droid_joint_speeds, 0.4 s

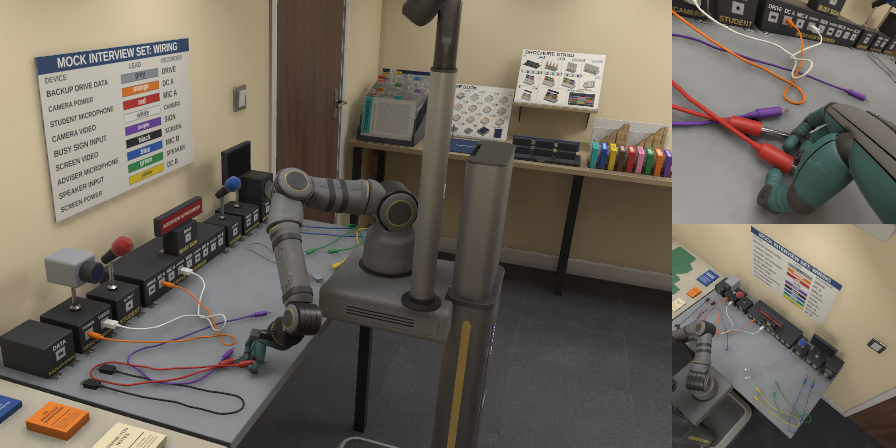R joints -33 74 54 104 79 -92 14, 272 356 -1, 33 26 -91, 64 -77 1, 14, tips 14 20 91, 14 58 92, 6 36 62. Torso joints 574. Base. Camera -294 1425 806, 31 -88 -36, -94 -34 4

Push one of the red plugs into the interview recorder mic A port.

[0.00, 0.00, 0.00, 0.00, 0.00, 0.00, 0.00, 0.93, 0.002, 0.012, -0.001, 0.005, -0.021, 0.000, 0.000, 0.000, 0.000, 0.000, 0.000, 0.000, 0.000]
